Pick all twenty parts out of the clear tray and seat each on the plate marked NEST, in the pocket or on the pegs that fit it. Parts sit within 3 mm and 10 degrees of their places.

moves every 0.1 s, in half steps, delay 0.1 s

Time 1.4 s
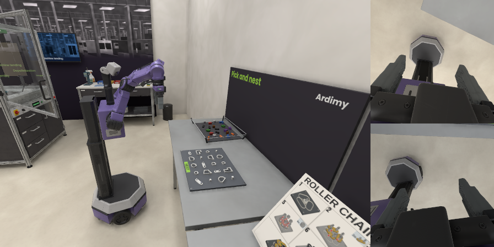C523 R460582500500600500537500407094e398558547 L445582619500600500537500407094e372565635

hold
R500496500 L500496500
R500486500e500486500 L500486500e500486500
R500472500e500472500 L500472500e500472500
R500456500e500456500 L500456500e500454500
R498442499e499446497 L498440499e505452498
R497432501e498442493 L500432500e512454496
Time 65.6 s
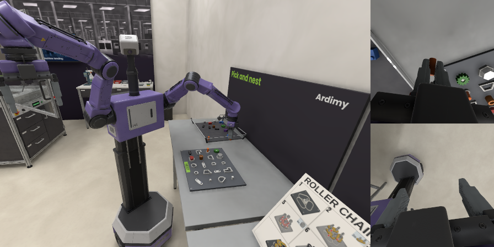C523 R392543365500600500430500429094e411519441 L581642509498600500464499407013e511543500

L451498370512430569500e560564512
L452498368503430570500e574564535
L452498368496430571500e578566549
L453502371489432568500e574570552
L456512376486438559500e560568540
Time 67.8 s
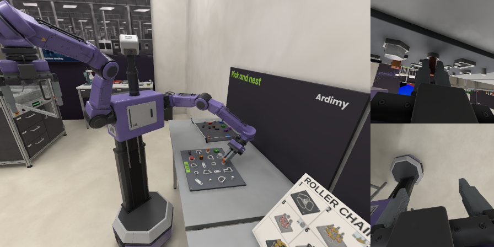C523 R393543365500600500430500429094e411519441 L563655461435571472540501409013e530575504

hold
hold
hold
hold
L500504500502500501511
hold
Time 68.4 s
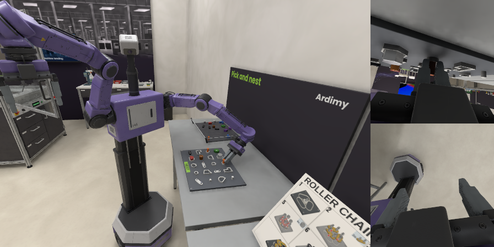C523 R392543366500600500430500429094e411519441 L563656461436571471541500409013e530575504

hold
hold
L498494499
L498480499
L499460504
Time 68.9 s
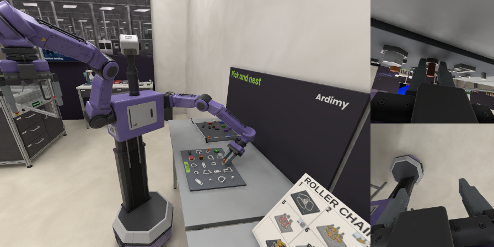C523 R393543365500600500430500429094e411519441 L563657461436571472541500409024e530576504

L496436528501500498500
L488424560503502493500e471398502
L478436603508506479500e448374491
L471460637514510465504e424374475
L469480659520512454500e407388464
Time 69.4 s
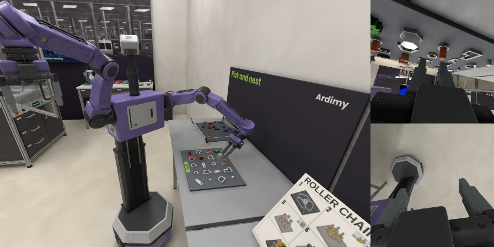C523 R393543365500600500430500429094e411519441 L561646468438574473540500408024e526561504

L467492669522514448500e400408459
L468496672523514447500e398430459
L467498674521514446500
L469500675521514446500e419438493
L468504672521514446500e437434519
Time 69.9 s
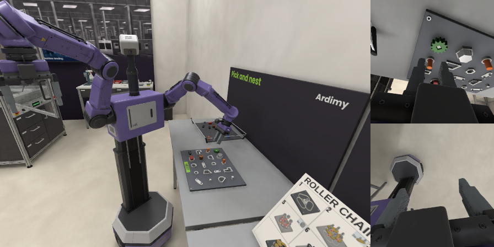C523 R392543365500600500430500429094e411519441 L555643500466593487532499405028e507542497

L467514663519514451500e461444530
L469526647516512459500e481462531
L477532615511508472500e504482527
L484530580506504483500e519494524
L492520544
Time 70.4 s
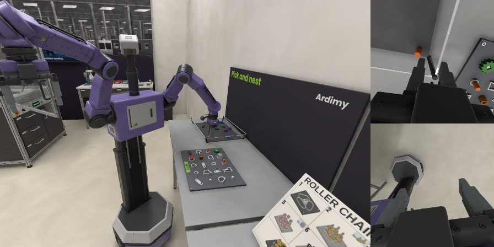C523 R392543366500600500430500429094e411519441 L549646531497600498524499403028e500532502

L496512522
L499504508503500499500
hold
L500500500
hold
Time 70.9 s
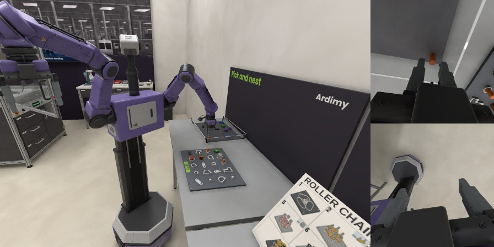C523 R392543366500600500430500429094e411519441 L548649537500600500523500403028e502532504

L500506500
L500516500
L500528500
L501538498
L501538498
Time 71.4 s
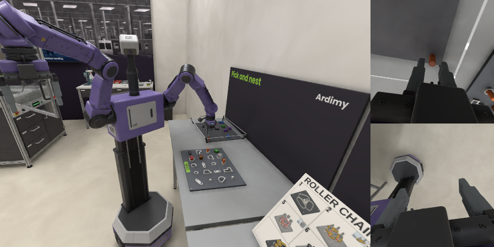C523 R392543366500600500430500429094e411519441 L548651537500600500523500403028e504533504

L500532500
L500520500
hold
hold
hold
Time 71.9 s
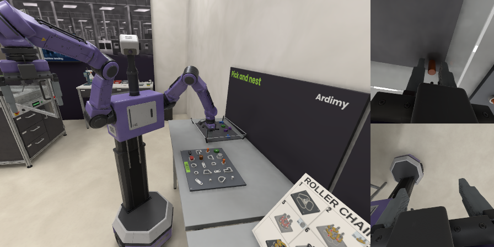C523 R393543366500600500430500429094e411519441 L548657537500600500523500403028e508535506

L500500500500500500472
hold
hold
hold
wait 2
L500482500
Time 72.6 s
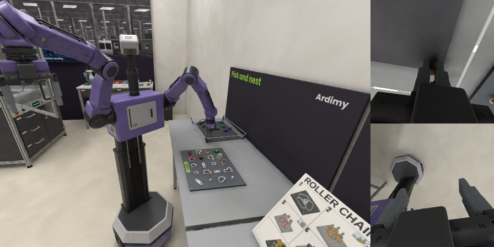C523 R392543366500600500430500429094e411519441 L548657537500600500523500403013e508535506

L499460497
L496430477e433474474
L492414450500504500500e409464474
L483426406500510500500e403458484
L476452368499518502500e414456506
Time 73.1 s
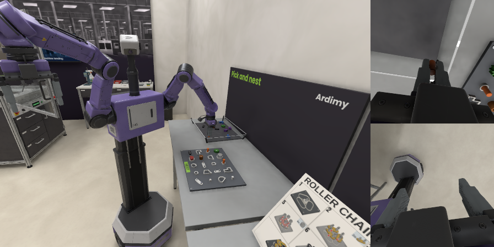C523 R393543366500600500430500429094e411519441 L548646532500600500523500403013e500532503

L470478343499524502500e437462519
L468492331499530502500e456470524
L465496328499532502500e470480516
L459498328498534499500e483488511
L455500328498534499500e497494507
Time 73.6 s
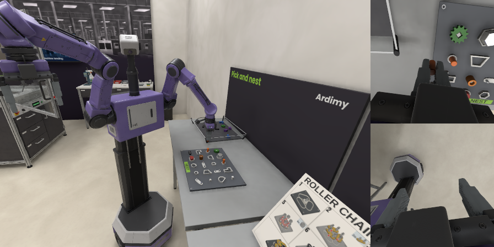C523 R393543366500600500430500429094e411519441 L541642501500600501505501400013e486525504

L450500329497534501500e507500503
L448500328497534501500e517508494
L445500331497534501500e521516484
L442502332497534501500e525524475
L439506335497532501500e527534468
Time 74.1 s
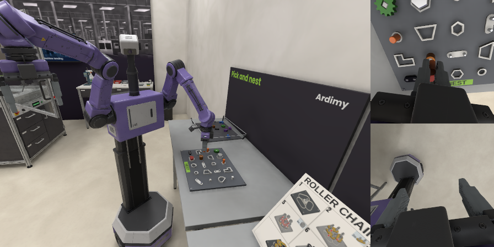C523 R392543366500600500430500429094e411519441 L531642467500600501481501402013e486525503

L440518344497528501500e527544457
L442530360497522501500e529552451
L454536392497516501500e531550458
L467536425e529542470
L481524461e521526484
